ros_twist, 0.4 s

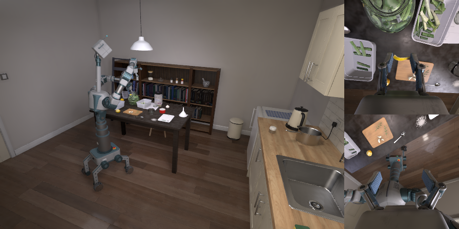R 436 -120 529, 0 0 -100, 0 -100 0, 96. L 603 265 219, 27 9 -96, 49 -87 5, 43. Base. Camera -766 -1959 1022, 65 64 -40, 71 -70 3

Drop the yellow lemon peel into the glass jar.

right_twist: {linear: {x: 0.000, y: 0.001, z: 0.000}, angular: {x: 0.00, y: 0.00, z: 0.00}}
right_gripper: {position: 0.096}
left_twist: {linear: {x: 0.156, y: 0.145, z: 0.053}, angular: {x: 0.17, y: -0.29, z: -0.42}}
left_gripper: {position: 0.042}
cmd_vel: {linear: {x: 0.000, y: 0.000}, angular: {z: 0.000}}
